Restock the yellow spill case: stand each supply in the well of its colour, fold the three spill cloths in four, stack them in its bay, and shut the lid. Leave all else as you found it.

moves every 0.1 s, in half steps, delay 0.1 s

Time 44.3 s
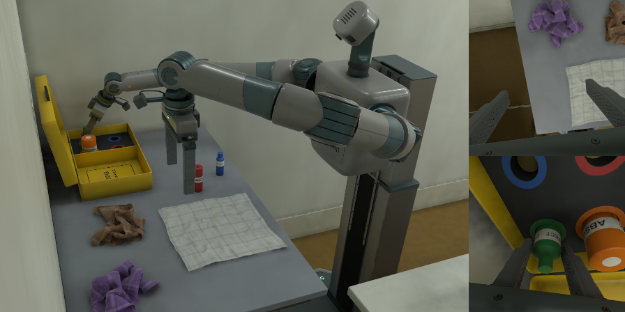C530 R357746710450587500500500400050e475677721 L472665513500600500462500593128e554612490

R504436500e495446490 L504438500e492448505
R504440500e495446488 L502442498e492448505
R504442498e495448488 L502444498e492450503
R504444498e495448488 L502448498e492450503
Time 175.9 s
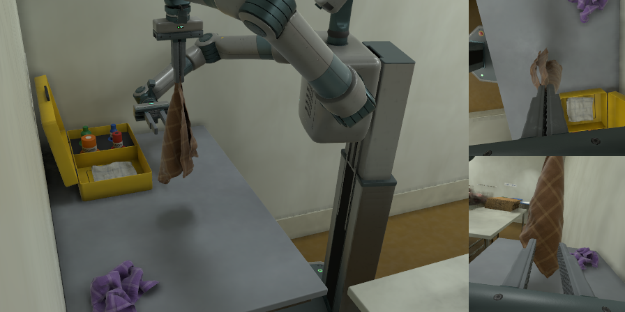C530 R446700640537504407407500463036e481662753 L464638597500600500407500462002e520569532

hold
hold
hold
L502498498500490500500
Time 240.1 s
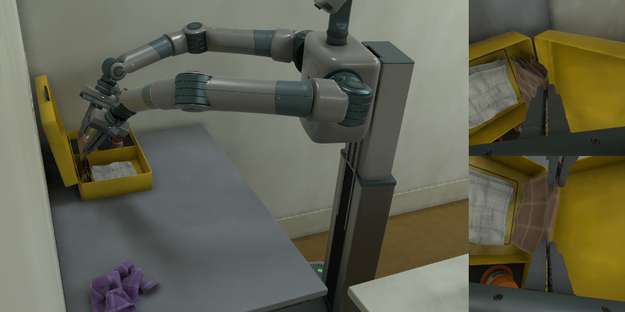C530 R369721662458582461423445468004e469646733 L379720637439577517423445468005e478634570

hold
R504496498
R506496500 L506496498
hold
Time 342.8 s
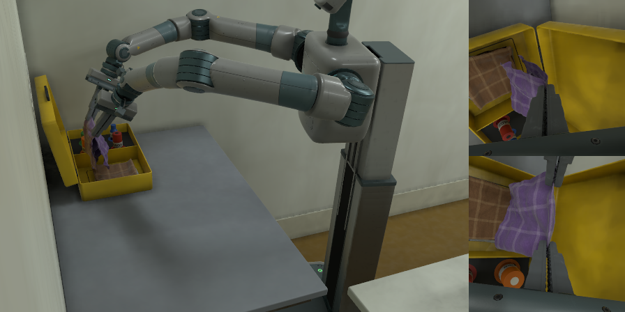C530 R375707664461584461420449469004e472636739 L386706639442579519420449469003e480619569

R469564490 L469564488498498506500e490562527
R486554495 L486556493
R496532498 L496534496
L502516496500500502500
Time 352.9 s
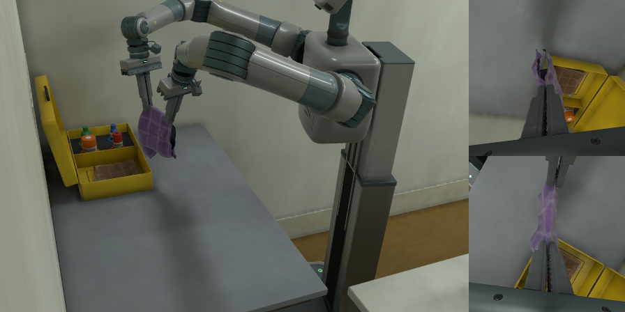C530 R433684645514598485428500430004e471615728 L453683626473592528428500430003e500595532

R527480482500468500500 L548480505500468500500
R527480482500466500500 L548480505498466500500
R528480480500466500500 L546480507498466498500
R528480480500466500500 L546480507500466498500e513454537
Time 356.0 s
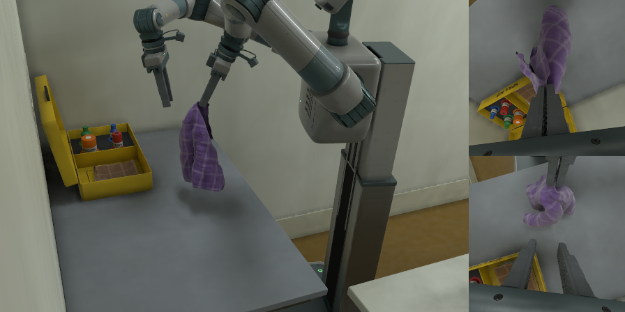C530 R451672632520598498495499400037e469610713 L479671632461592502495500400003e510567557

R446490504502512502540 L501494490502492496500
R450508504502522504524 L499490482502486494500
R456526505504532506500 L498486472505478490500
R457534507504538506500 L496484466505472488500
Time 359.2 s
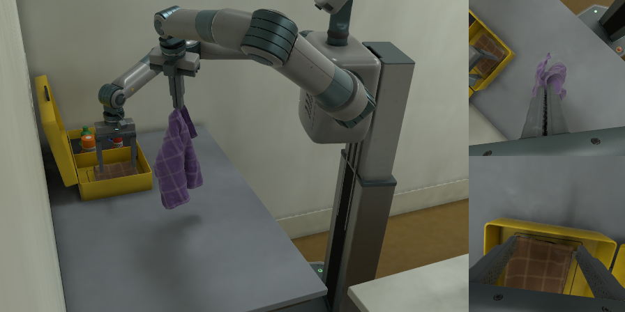C530 R406737636500600500408499462100e463644696 L463656594503597525597503475003e521580518

L482490479516468495500
L482490479514468495500
L483492483512472495500
L489494487508480497500
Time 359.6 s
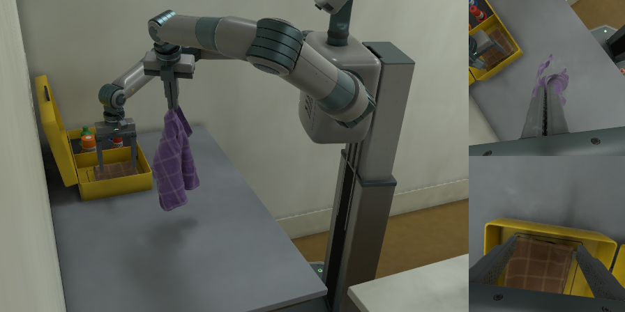C530 R406737636500600500408499462100e463644696 L460655590501594534600501493003e524582512

L494496496506488498500
hold
hold
hold
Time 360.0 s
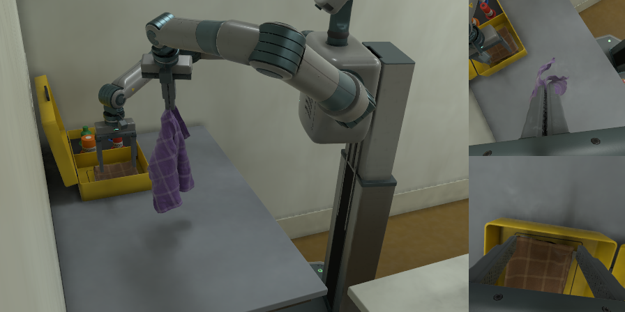C530 R406737636500600500408499462100e463644696 L458654588500593538600500501003e525584510

hold
hold
L502498504
hold
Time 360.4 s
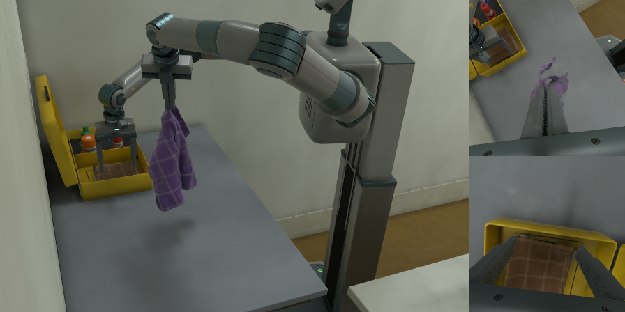C530 R406737636500600500408499462100e463644696 L458654589500593538600500501003e525584510

hold
hold
hold
hold
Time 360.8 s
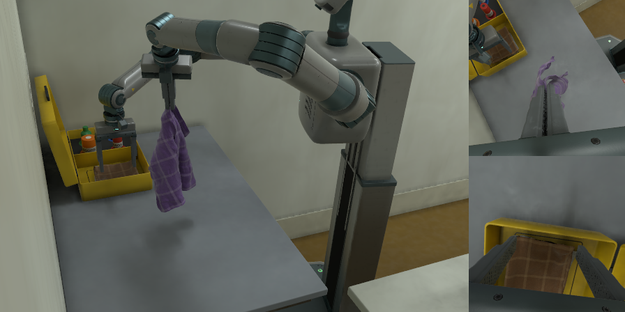C530 R406737636500600500408499462100e463644696 L458654589500593538600500500003e525584510

L504498502
hold
hold
hold
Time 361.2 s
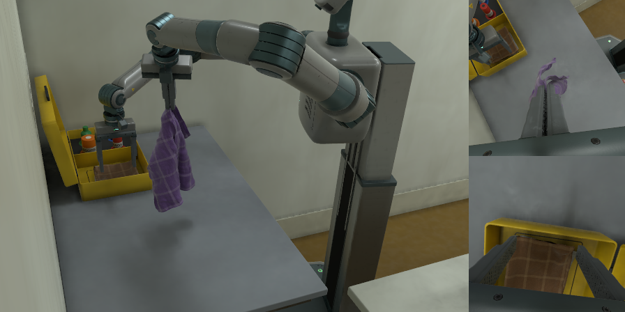C530 R406737636500600500408499462100e463644696 L458654589500593538600500500003e525584510

hold
hold
hold
hold
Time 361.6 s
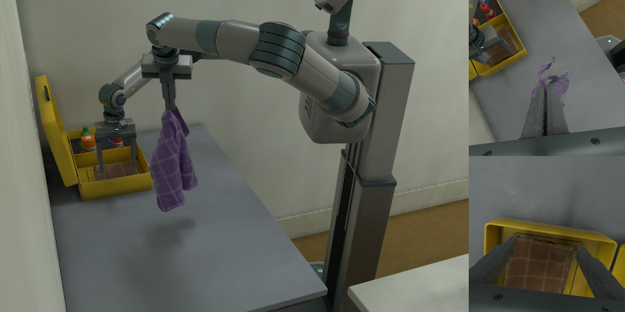C530 R406737636500600500408499462100e463644696 L458654589500593538600500500003e525584510

hold
hold
hold
hold
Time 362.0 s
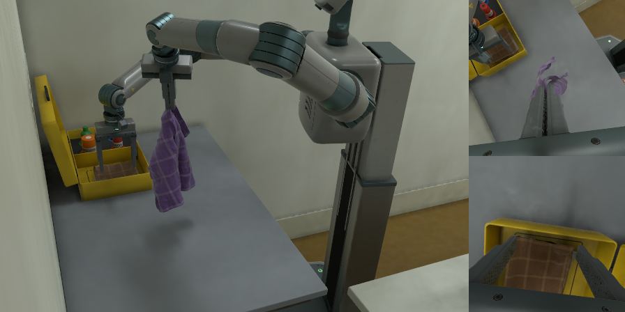C530 R406737636500600500408499462100e463644696 L458654589500593538600500500003e525584510

hold
hold
hold
hold
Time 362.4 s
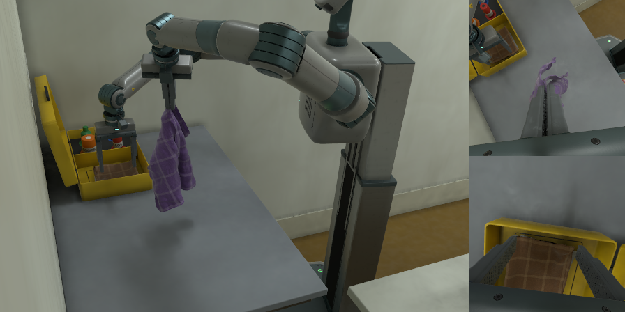C530 R406737636500600500408499462100e463644696 L458654589500593538600500500003e525584510

hold
hold
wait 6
R497502516
R492508531
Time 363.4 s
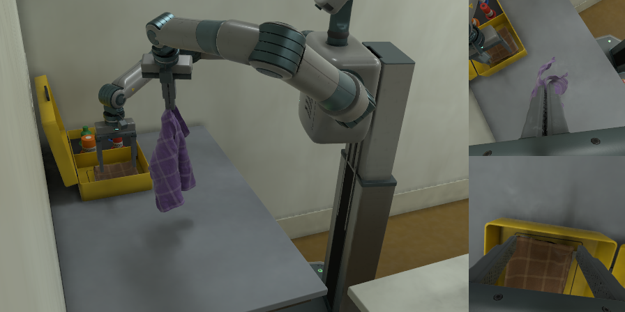C530 R406737636500600500408499462100e463644696 L458654589500593538600500500003e525584510

R484514549
R480520559
R477522563
R479522563
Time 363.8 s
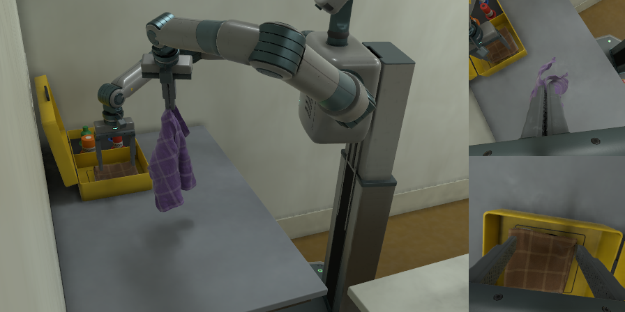C530 R404739642500600500408500462100e463645700 L458654589500593538600500500003e525584510

R482518553
R487512541
R494506524
hold
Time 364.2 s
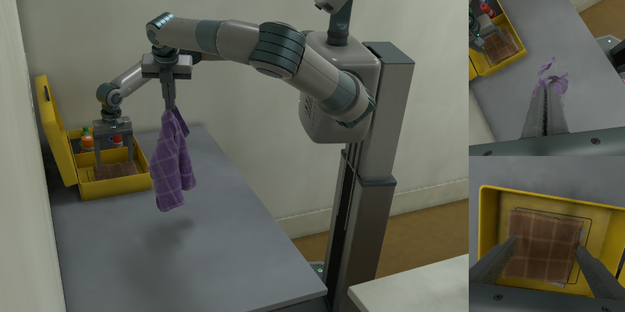C530 R400742651500600500408500462100e463648704 L458654589500593538600500500003e525584510

hold
R502498502
hold
hold
R512476499492500497493
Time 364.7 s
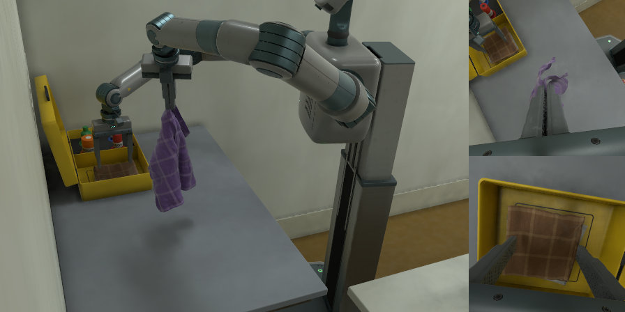C530 R399743652500600500408499462100e463648705 L458654589500593538600500500003e525584510

R522450496484500493500
R535420492473500490493
R545402489467500486500e511462573
R553394488463500485493
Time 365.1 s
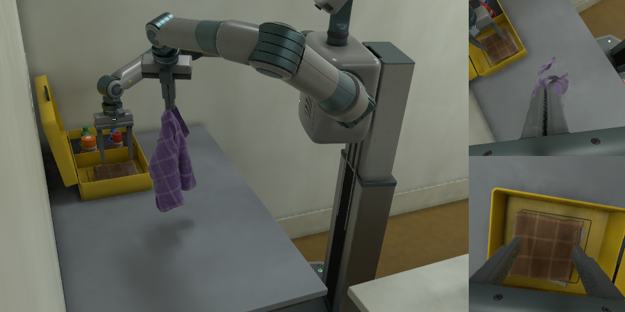C530 R403735651503599490408499462086e464645710 L458654589500593538600500500003e525584510

R557396484463500485500
R556414480461500483493
R552434478459500483500
R550448478459500483493
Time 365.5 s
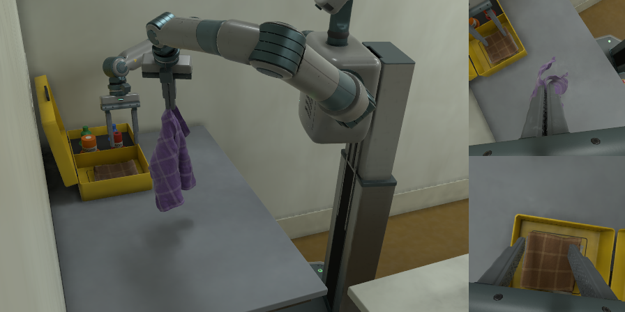C530 R411719649511595470407499462072e466640724 L459654589500593538600500500003e525584510

R550454476457500483500
R552456474457500483493
R556456474457502483500
R558454474457502483493
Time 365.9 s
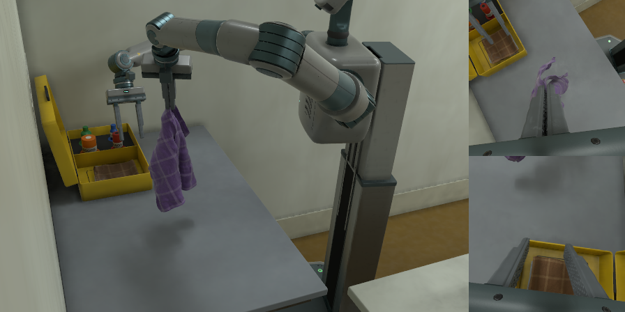C530 R419712645520583448407499463058e470644735 L458654589500593538600500500003e525584510

R558452474457502483500
R558452474457500483493
R558454474457500483500
R558452474457500483493
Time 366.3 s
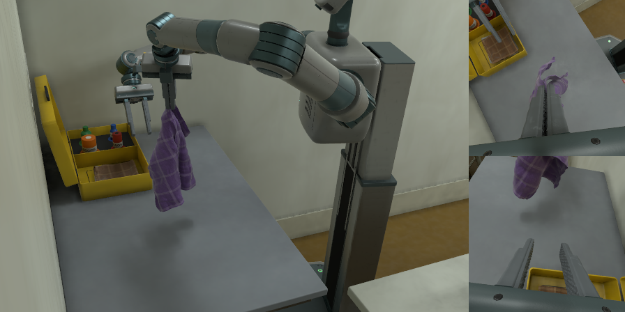C530 R429704640526567430407499464044e474651744 L459654589500593538600500500003e525584510

R556452476455500483500e526552532
R556450476455502483500
R556450478457502483500
R556450478457502483500
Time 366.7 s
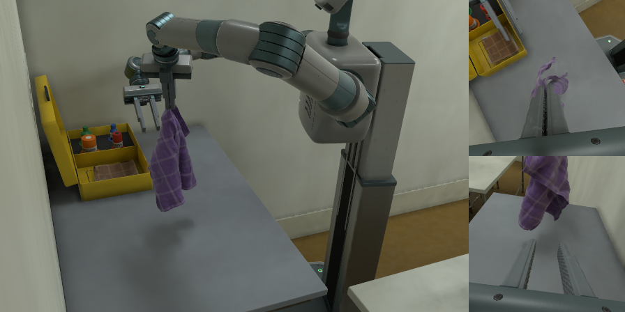C530 R437697636531545416406499465037e478659750 L458654589500593538600500500003e525584510

R556450478457500483500
R556450480457500483500
R554450480457500485500
R545458485465500487500
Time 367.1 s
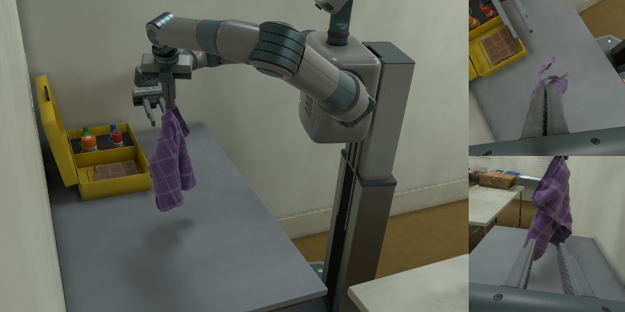C530 R446689633534520408406500466037e484668754 L458654589500593538600500500003e525584510

R535468489473500490500
R523480494482500493500
hold
hold
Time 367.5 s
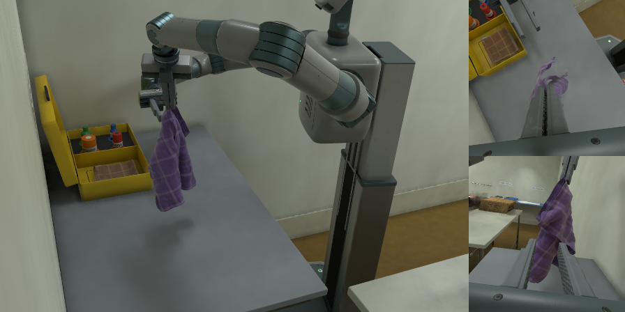C530 R451684631534505406406500466037e487676756 L458654589500593538600500500003e525584510

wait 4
R502498498
hold
hold
R502498498500500500539 L500498500500496498500
L496498500500492498500
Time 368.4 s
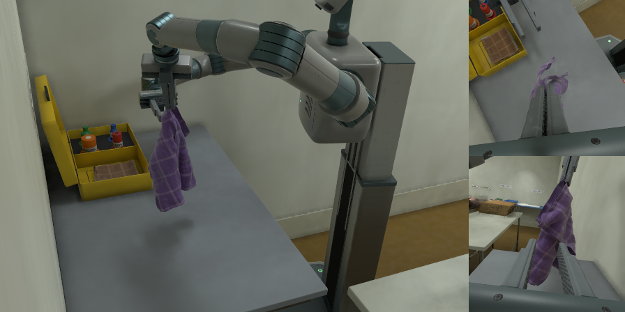C530 R452684631534504406406500466037e488677756 L458654589500593538600500500003e525584510

L492498499500488500500
R504498500500502500500 L488498499500484500500
R504494498504508500500 L486496501500482502500
R506492496506516500500 L486496501500482500500
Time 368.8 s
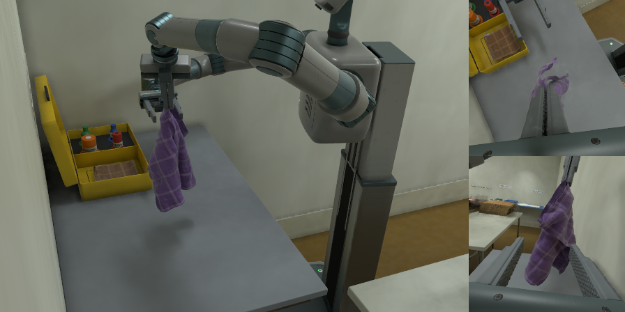C530 R452684630534503406406500466076e488677756 L457654589498593538600499506003e525583511

R506490494510526501500 L486496501500482500500
R509490493512534503500 L488498501500482500500
R508488495514538503500 L486498501500482502500
R508488495516538501500e521444548 L486498501500482502500
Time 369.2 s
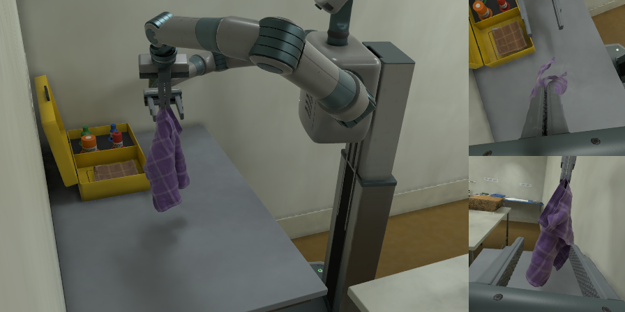C530 R452682629522508403402501478076e491674761 L454654589495593537599499516003e525582512

R506486494514538501500e513430541 L486498499500482500500
R506486494514538501500e506416532 L486498499500482500500
R507488492514536501500 L486500497500482500500
R505486492514534501500 L488498497500484500500
